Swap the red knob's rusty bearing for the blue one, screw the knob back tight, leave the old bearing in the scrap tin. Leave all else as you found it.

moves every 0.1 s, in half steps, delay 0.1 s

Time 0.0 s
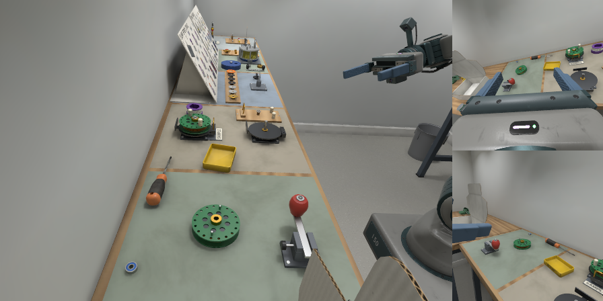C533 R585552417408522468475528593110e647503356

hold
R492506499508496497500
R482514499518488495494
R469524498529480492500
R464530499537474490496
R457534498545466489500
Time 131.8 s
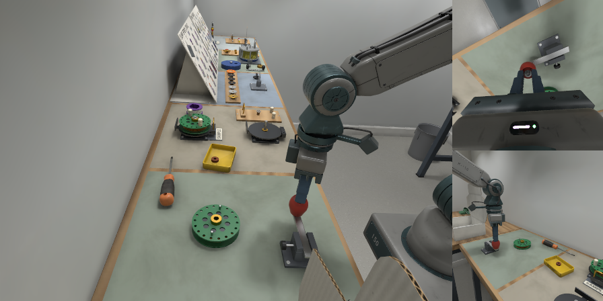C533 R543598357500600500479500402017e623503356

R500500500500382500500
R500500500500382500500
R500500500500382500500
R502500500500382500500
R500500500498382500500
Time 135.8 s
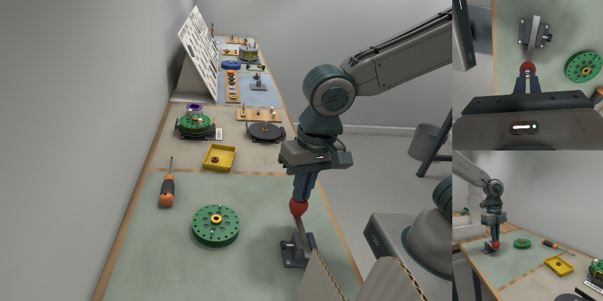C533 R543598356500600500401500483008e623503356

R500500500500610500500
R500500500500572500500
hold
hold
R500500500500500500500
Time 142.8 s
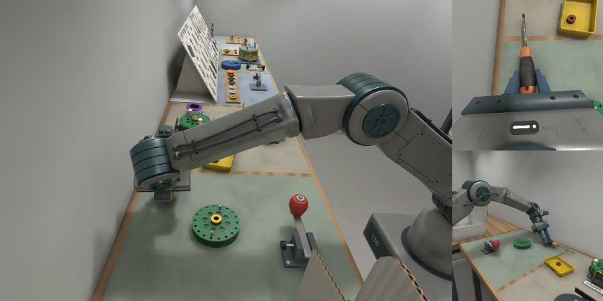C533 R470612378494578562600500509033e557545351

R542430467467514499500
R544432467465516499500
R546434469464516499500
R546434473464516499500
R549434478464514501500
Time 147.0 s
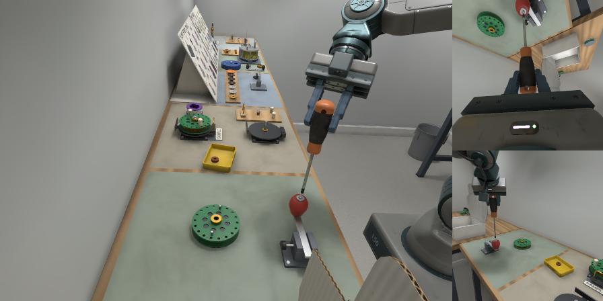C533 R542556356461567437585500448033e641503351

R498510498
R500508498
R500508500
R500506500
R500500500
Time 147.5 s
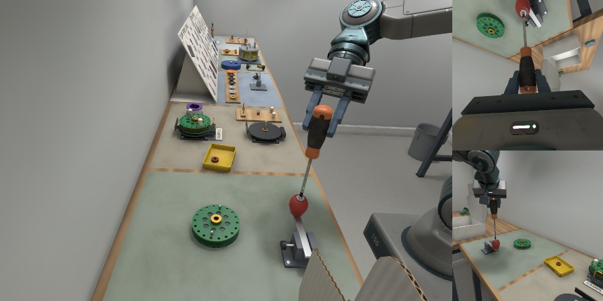C533 R542558355461567437585500448033e640503351

hold
hold
hold
hold
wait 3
Re506500513
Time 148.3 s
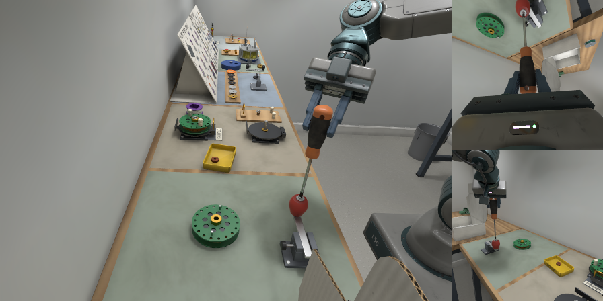C533 R542558355461567437585500448033e640503351

hold
Re509500521
hold
Re509500521
hold
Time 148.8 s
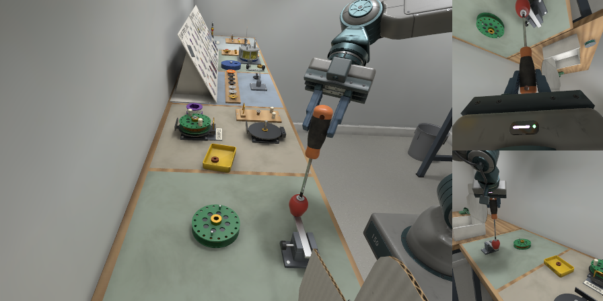C533 R542558355461567437585500448033e642503354

Re509500521
R500500500e509500521
Re509502523
Re507502521
Re507502521
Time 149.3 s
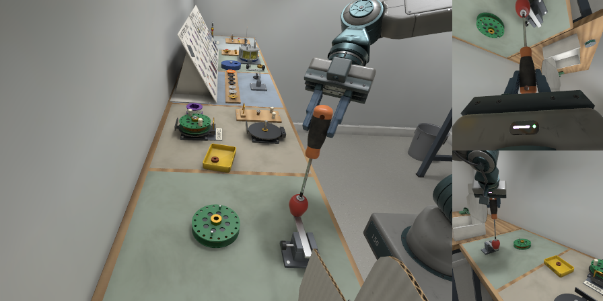C533 R542558355461567437585500448033e644503359

Re507502521
Re509502523
Re510504527
Re510504529
Re509504531
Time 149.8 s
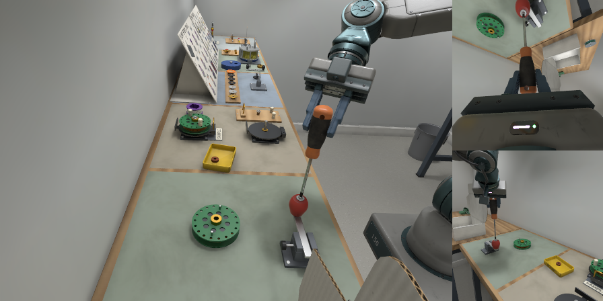C533 R542558355461567437585500448033e647503365

Re509506535
Re512508537
Re510510541
Re511510545
R502498500502500500500e512512551
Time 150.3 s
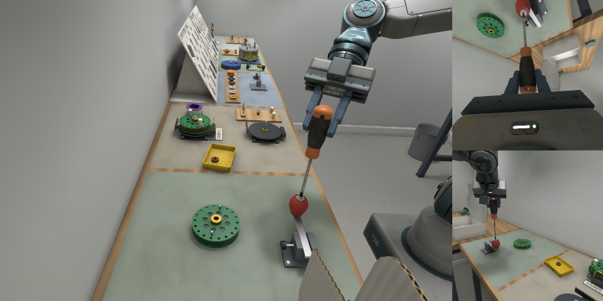C533 R542558355461567437585500448033e649505374

Re510514553
Re509518557
Re505520560
Re503524560
Re501526561
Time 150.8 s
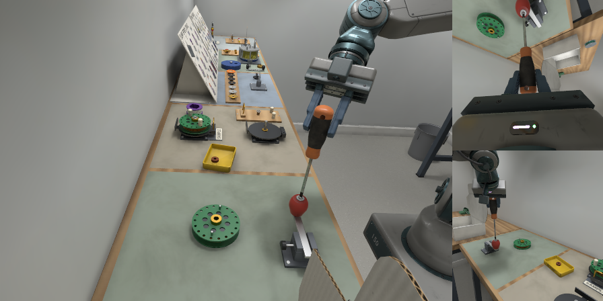C533 R542558355461567437585500448033e652509388

Re499528561
Re497528559
Re495530559
Re490532558
Re488536558
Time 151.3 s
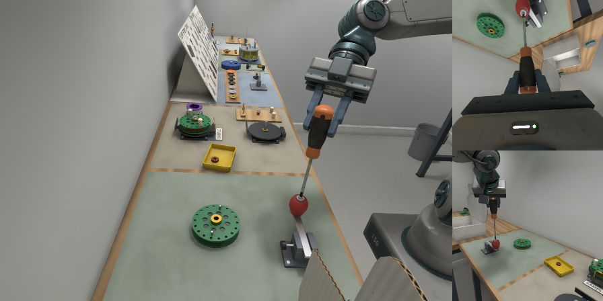C533 R542558355461567437585500448033e652516403

R500500502500502500500e491532548
R500504502500508500500e505514519
R500506500500516500500e519496491
R500506500502520500500
R500506498502522500500
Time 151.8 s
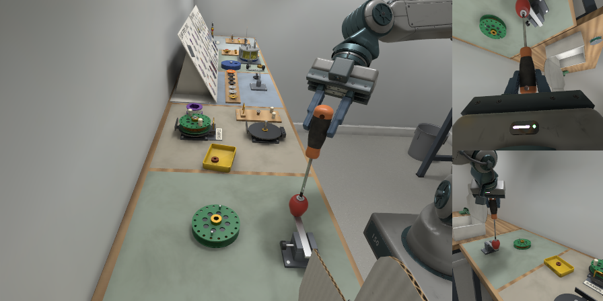C533 R542558355457567440581500442033e652522412

R498506500502522498500
R500506498502522498500
R498506498502522498500
R500506498502522500500
R498506500502522498500
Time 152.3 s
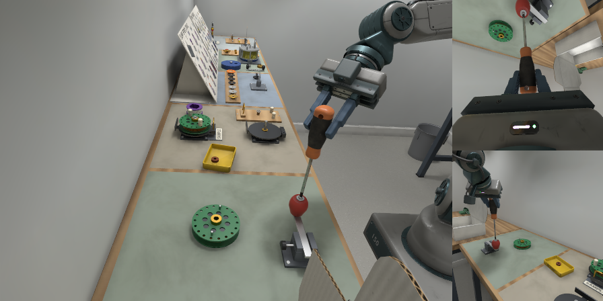C533 R542558356446567449568500427033e659518404

R498506500502522498500
R498506500502524498500
R500506500502524500500
R500508500502524498500
R498508500500522498500
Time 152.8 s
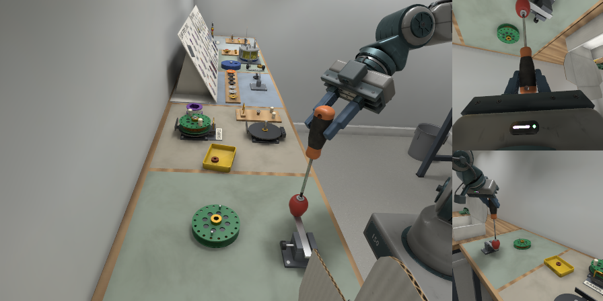C533 R542558356437567461553500415033e664515395

R498508500500522498500
R498508498502522498500
R498508498502518498500
R498508500500512498500
R498508500500510498500
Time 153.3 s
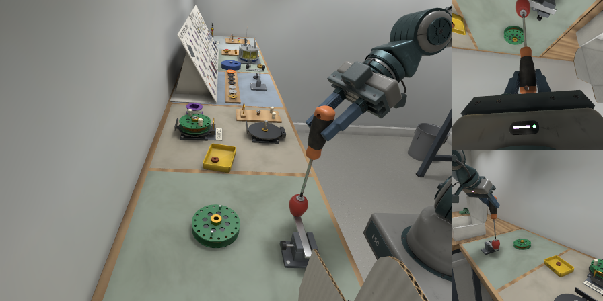C533 R542558356432567471539500408033e668513385

R498508500500510498500
R498508498502510498500
R500508500500508498500
R500508500500508498500
R500508500500510498500
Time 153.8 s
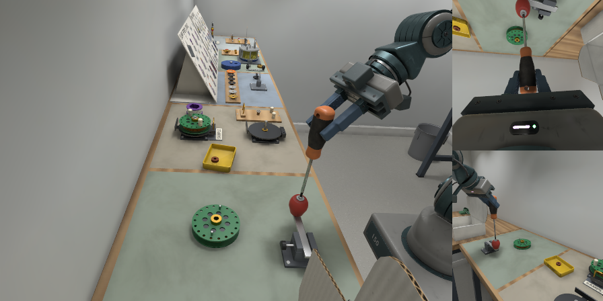C533 R541558356430567475533500406033e669512382

R498508500500510498500
R498508500500510498500
R500500500500500500500
R500500500
hold
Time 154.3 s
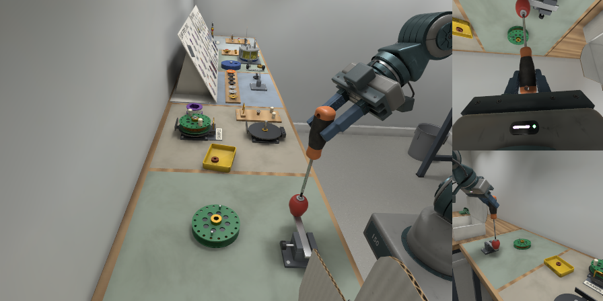C533 R542558356429567477532501405033e670512380

hold
R498500500500504500500
hold
R498484500
R496466501500502498500
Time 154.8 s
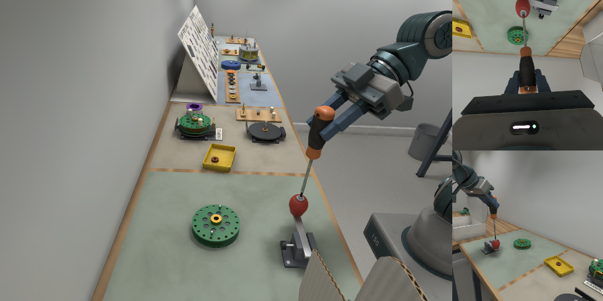C533 R541558356430567477531500405033e670512380

R478460503503498493500
R459460508506494487500
R445488510511488476500
R424518507512482470500
R420524506514480470500
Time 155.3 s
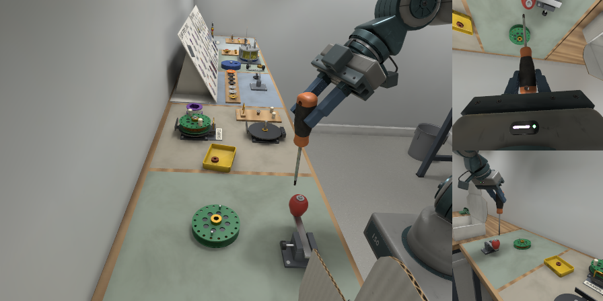C533 R532554357441577477537500407033e657507377

R422524506516480471500
R424528503518478473500
R424528503517476475500
R426530507517476475500
R428534507517476475500
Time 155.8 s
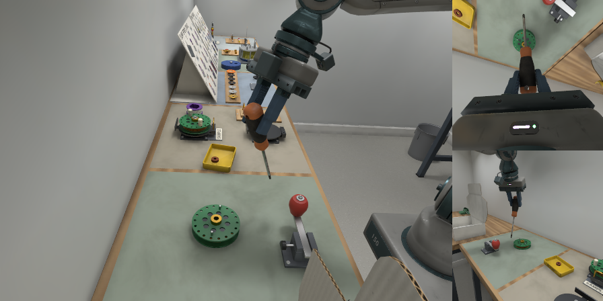C533 R512560359466592479555501416033e621504353

R432538506519474477500
R434538508517472479500e377560464
R439538511518472483500e390562478
R441538513518470483500e400562491
R446538514518468485500e411562501
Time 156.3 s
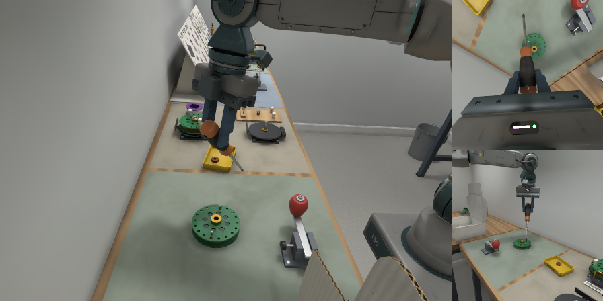C533 R495569361488599489573501432033e588517340

R448538516518468487500e420562504
R452540517519470489500
R456540517519470491500
R458542518521468491500
R461542520521468491500
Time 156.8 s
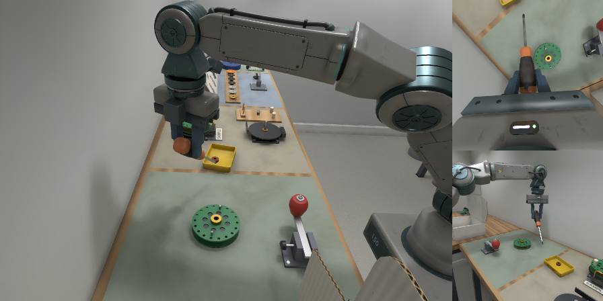C533 R483579365501600505589501455033e568533341

R466542519523470492500
R470544519525472494500
R474546516527472494500
R474550518529474494500
R479552521530476496500
